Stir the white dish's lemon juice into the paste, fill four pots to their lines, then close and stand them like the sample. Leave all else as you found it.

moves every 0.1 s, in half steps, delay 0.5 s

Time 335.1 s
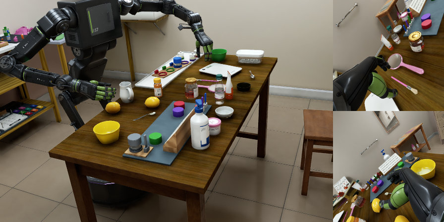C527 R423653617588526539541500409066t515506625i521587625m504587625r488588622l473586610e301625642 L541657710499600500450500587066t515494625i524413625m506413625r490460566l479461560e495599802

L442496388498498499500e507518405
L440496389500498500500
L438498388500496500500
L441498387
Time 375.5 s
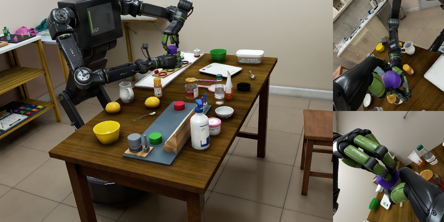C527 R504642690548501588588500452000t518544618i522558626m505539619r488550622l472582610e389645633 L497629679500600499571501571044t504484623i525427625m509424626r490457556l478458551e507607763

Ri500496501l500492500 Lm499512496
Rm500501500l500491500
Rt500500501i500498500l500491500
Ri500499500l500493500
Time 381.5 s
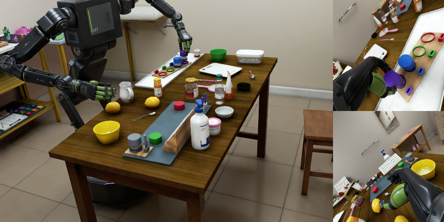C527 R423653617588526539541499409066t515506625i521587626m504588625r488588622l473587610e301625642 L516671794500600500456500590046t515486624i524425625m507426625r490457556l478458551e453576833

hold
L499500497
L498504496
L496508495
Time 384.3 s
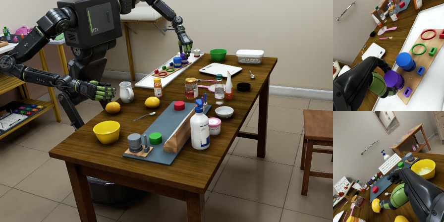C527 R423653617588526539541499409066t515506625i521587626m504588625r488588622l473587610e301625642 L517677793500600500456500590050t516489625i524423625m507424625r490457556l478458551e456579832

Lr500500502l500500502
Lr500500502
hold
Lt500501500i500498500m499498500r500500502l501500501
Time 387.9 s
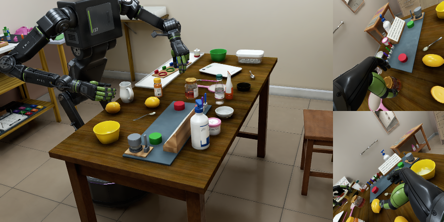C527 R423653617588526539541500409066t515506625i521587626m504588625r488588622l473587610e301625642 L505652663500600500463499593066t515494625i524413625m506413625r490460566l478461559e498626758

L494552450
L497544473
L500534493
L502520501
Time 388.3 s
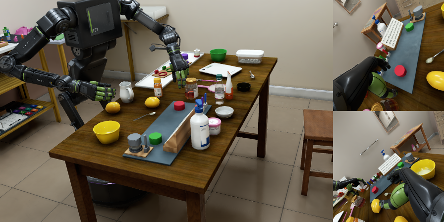C527 R423653616588526539541500409066t515506625i521587626m504588625r488588622l473587610e301625642 L502662639500600501464499593066t515494625i524413625m506413625r490460566l478461559e493629736

L501510503
hold
hold
hold
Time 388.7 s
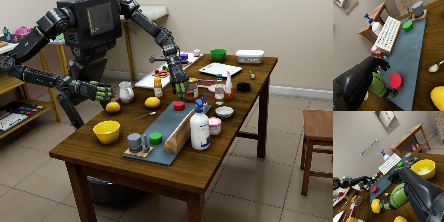C527 R423653616588526539541500409066t515506625i521587626m504588625r488588622l473587610e301625642 L501673626500600501465499593066t515494625i524413625m506413625r490460566l478461559e487630725

hold
hold
L500498507
hold
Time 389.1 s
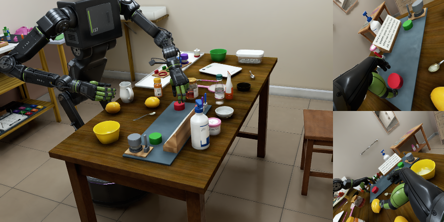C527 R423653617588526539541500409066t515506625i521587626m504588625r488588622l473587610e301625642 L501676626500600500464500593066t515494625i524413625m506413625r490460566l478461559e486631725

L500496507
L500496504
hold
hold
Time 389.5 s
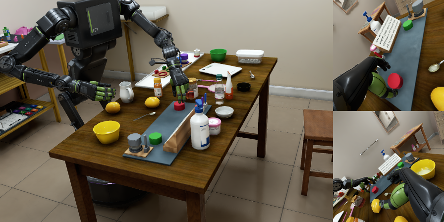C527 R423653617588526539541500409066t515506625i521587626m504588625r488588622l473587610e301625642 L501676626500600500464500593066t515494625i524413625m506413625r490460566l478461559e486631725

hold
Le482516494
Le466530492
L499498502500502500500e460534489
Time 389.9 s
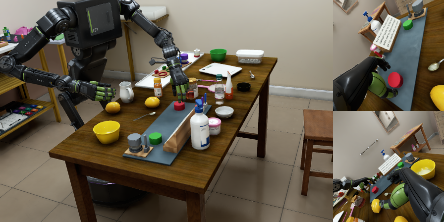C527 R423653617588526539541500409066t515506625i521587626m504588625r488588622l473587610e301625642 L501676627500600500464500593066t515494625i524413625m506413625r490460566l478461559e487631726

Le460530486
L499498502e458528485
L499498502e454524483
Le464518486
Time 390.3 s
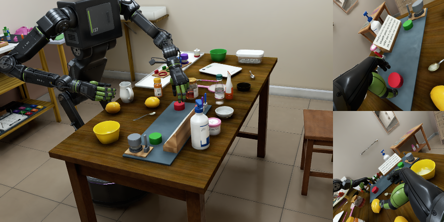C527 R423653617588526539541500409066t515506625i521587626m504588625r488588622l473587610e301625642 L501676627500600500464500593066t515494625i524413625m506413625r490460566l478461559e485632725

hold
hold
hold
hold
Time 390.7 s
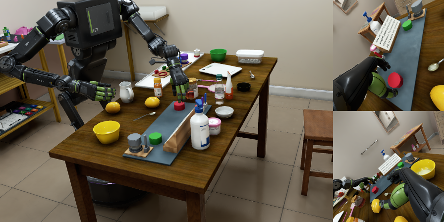C527 R423653616588526539541500409066t515506625i521587626m504588625r488588622l473587610e301625642 L501675627500600500465500594066t515494625i524413625m506413625r490460566l478461559e477639723

hold
hold
L503508502t500499500i500502500m500501500
L506518501t501491500i500505500m500505500r500499498l501500499
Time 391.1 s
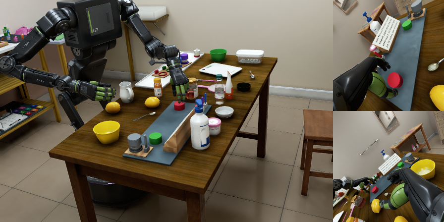C527 R423653617588526539541500409066t515506625i521587626m504588625r488588622l473587610e301626642 L501676627500600500465500594066t515494625i524413625m506413625r490460566l478461559e472641721

L506528501t500497500i500502500m500502500r500499500l501500500
L504530500t500489499i500505500m500506499r500500498l500499498
L502526501t500503500i500498500m500498500r500500501l500500501
L499518502l500500501
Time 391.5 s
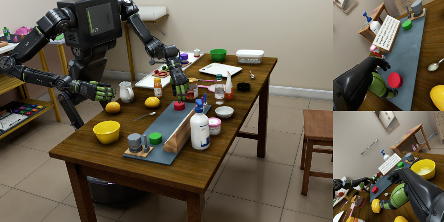C527 R423653617588526539541500409066t515506625i521587626m504588625r488588622l473587610e301626642 L501676627500600500465500594066t515494625i524413625m506413625r490460566l478461559e472641721

L499510502t500507500
Lt500503500
hold
L501498503
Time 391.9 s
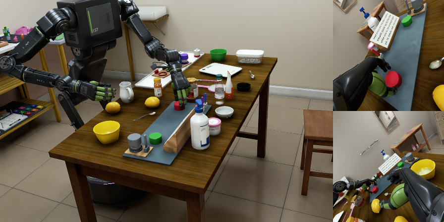C527 R423653616588526539541500409066t515506625i521587626m504588625r488588622l473587610e301626642 L503682626500600500465500594053t515486624i524418625m506418625r490460564l479461558e472642721

Lt500496500i500505500m500505500
hold
Li500505500m500505500
Lt500496500i500505500m500505500
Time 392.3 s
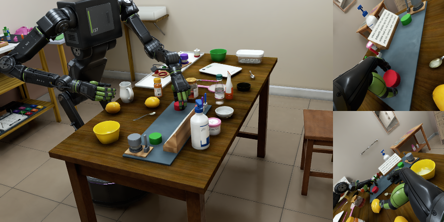C527 R423653617588526539541500409066t515506625i521587626m504588625r488588622l473587610e301626642 L502684626500600500465500594063t515492625i524414625m506414625r490459566l479461560e471642721

Lt500496500i500505500m500505500
Lt500496500i500505500m500505500
Lt500501500i500501500m501505500
Lt500494499i500502499m500502499
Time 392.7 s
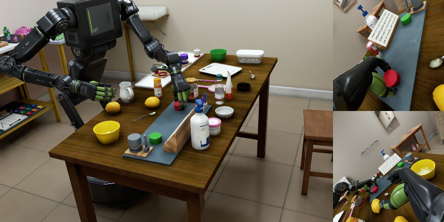C527 R423653617588526539541500409066t515506625i521587626m504588625r488588622l473587610e301626642 L503684626500600500465500594056t515489625i524419625m506418625r490459566l479461560e471642721

Lt501480497i499508499m500507498r500500498l500500498
Lt502467492i498515497m499512496r500500497
Lt503466491i498517497m500515495l501500497
Lt503466491i498519496m500518495r500500497
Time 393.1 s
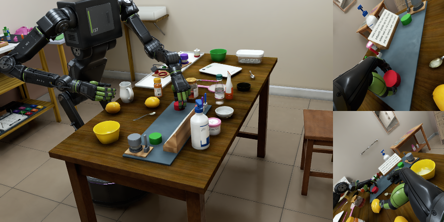C527 R423653617588526539541500409066t515506625i521587626m504588625r488588622l473587610e301626642 L503684626500600500465500594049t515487625i524423625m506423625r490459566l479461560e471642721

Li498520496r500500497l501499497
Lr500500497
Lt503465490r500500497l500500498
L501496503i498518496l500500498
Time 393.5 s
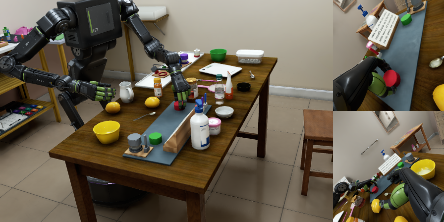C527 R423653617588526539541500409066t515506625i521587626m504588625r488588622l473587610e301626642 L503684626500600500465500594045t515484624i524424625m506424625r490459564l479461558e471642721

L501486503r500499497l500500498
L501470503
L501448505l500499498
L506426510e534480508
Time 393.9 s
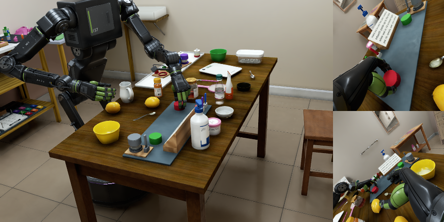C527 R423653617588526539541500409066t515506625i521587626m504588625r488588622l473587610e301626642 L503684626500600500465500594045t515485624i524425625m506425625r490460561l479460555e471642721

L510406515r499499499e551466511
L513394521e557458512
L519392532499498502500e559454518
L525402545499496502500e556460528
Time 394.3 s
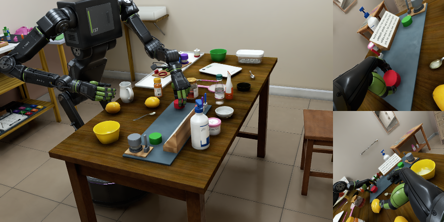C527 R423653616588526539541500409066t515506625i521587626m504588625r488588622l473587610e301626642 L503680626500600500465500594045t515484624i524425625m506425625r490459557l479460552e472642721

L530424564502492501500e546474540
L537448584502488501500
L543470601500484500500
L548484613500482500500
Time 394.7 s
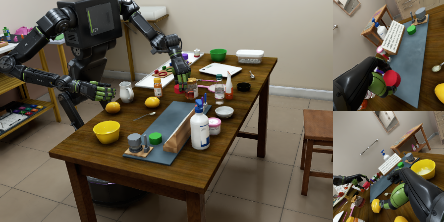C527 R423653617588526539541500409066t515506625i521587626m504588625r488588622l473587610e301625642 L505660630500600500465500594045t515484624i524425625m506425625r490458556l478459551e481636723

L550490617502480501500
L550490617501480503500
L549490614500480500500
L550492617500480500500
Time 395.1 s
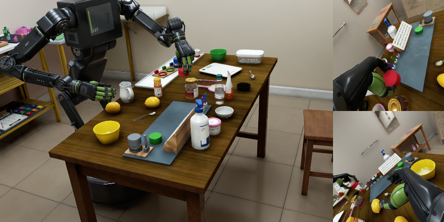C527 R423653616588526539541500409066t515506625i521587626m504588625r488588622l473587610e301625642 L511646642500600500459500591045t515484624i524425625m506425625r490458556l478459551e491630732

L550492617502480501500
L550490617502480501500
L550490617502480501500
L548490616500480500500
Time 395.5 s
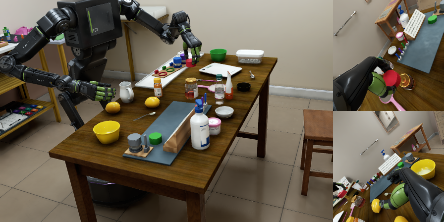C527 R423653617588526539541500409066t515506625i521587626m504588625r488588622l473587610e301625642 L523644669500600499445500584045t515484624i524425625m506425625r490458556l478459551e494632752

L546490617500480500500
L543492617500478500500
L538492619500472500500
L528490620502464501500e463482568
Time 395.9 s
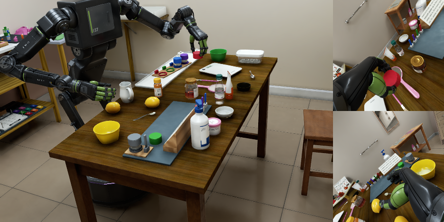C527 R423653617588526539541500409066t515506625i521587626m504588625r488588622l473587610e301625642 L533642694500600500433500574045t515484624i524425625m506425625r490458556l478459551e494630773

L518490621503458499500e458492557
L512490623503452499500e451504548
L508490625502450501500e451514536
L507492624502448501500
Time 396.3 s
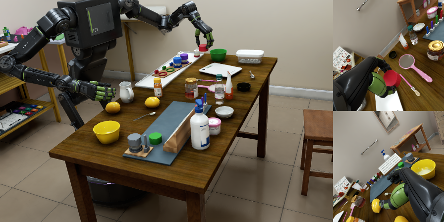C527 R423653617588526539541500409066t515506625i521587626m504588625r488588622l473587610e301625642 L543640720500600499422500562045t515484624i524425625m506425625r490458556l478459551e489624792

L505498623502446501500
L503502622502444501500
L499514617502438501500
L493526612503432502500
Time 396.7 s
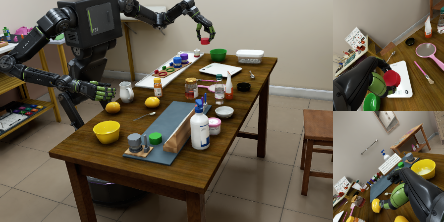C527 R423653617588526539541500409066t515506625i521587626m504588625r488588622l473587610e301625642 L547638746500600499406500535045t515484624i524425625m506425625r490458556l478459551e480622805

L488538604503428502500
L483546601502424501500
L481552600502422501500
L481552600502420501500e483518493
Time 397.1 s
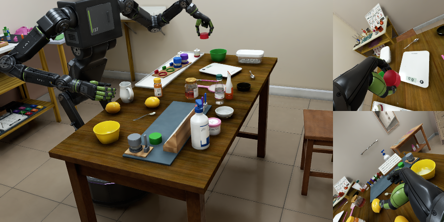C527 R423653617588526539541499409066t515506625i521587626m504588625r488588622l473587610e301625642 L548638769500600499400500501045t515484624i524425625m506425625r490458556l478459551e470627810

L482552598503420502500
L483552597503422502500
L483554589502426501500
L483554581502434501500
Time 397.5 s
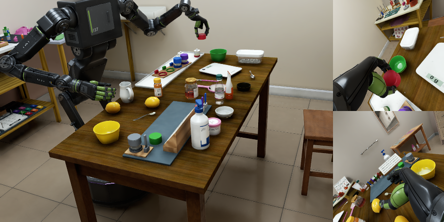C527 R423653617588526539541499409066t515506625i521587626m504588625r488588622l473587610e301625642 L546646795500600499416500445045t515484624i524425625m506425625r490458556l478459551e463632810

L488554560502450501500
L491552539502464501500
L494542518502480501500
L497528505
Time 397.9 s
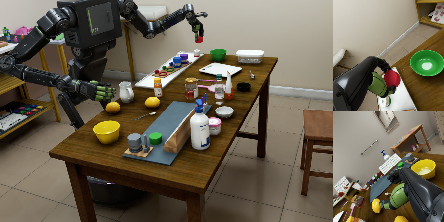C527 R423653617588526539541499409066t515506625i521587626m504588625r488588622l473587610e301625642 L542657817500600499459499409045t515484624i524425625m506425625r490458556l478459551e461635808

L499514497
L500504496
L499500497
hold
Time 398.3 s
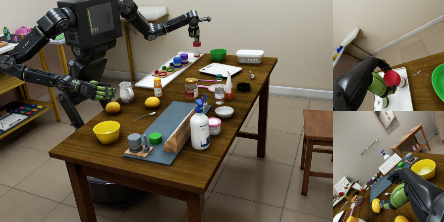C527 R423653617588526539541499409066t515506625i521587626m504588625r488588622l473587610e301625642 L540668829500600499492499400045t515484624i524425625m506425625r490458556l478459551e463638804

hold
hold
hold
hold
